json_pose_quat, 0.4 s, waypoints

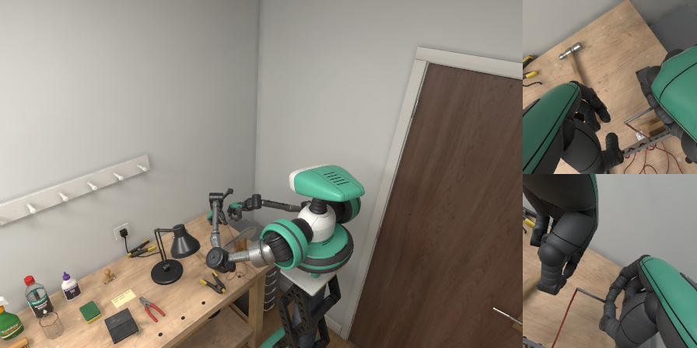R 499 42 245, 17 17 -97, 99 0 17, 0, tips 18 38 106, 19 51 108, 7 45 63, -10 43 55, -22 42 51. L 494 113 244, -41 -17 -89, -91 1 42, 7, tips 17 -31 106, 18 -63 108, 6 -43 74, -10 -40 66, -22 -39 60. Base. Camera -566 968 1406, 58 -62 -52, -72 -70 3
{"right": {"position": [0.499, 0.042, 0.245], "rotation": [0.000, -0.698, -0.705, -0.121], "gripper": 0.000, "thumb": [0.018, 0.038, 0.106], "index": [0.019, 0.051, 0.108], "middle": [0.007, 0.045, 0.063], "ring": [-0.010, 0.043, 0.055], "little": [-0.022, 0.042, 0.051]}, "left": {"position": [0.494, 0.113, 0.244], "rotation": [0.210, 0.699, -0.677, -0.093], "gripper": 0.007, "thumb": [0.017, -0.031, 0.106], "index": [0.018, -0.063, 0.108], "middle": [0.006, -0.043, 0.074], "ring": [-0.010, -0.040, 0.066], "little": [-0.022, -0.039, 0.060]}, "base": [0.000, 0.000, 0.000]}

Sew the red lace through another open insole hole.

{"right": {"thumb": [0.020, 0.054, 0.096], "index": [0.023, 0.037, 0.098], "middle": [0.007, 0.044, 0.063], "ring": [-0.010, 0.044, 0.055]}, "left": {"position": [0.493, 0.082, 0.243], "rotation": [0.225, 0.698, -0.675, -0.082], "middle": [0.006, -0.043, 0.075], "little": [-0.021, -0.039, 0.060]}}
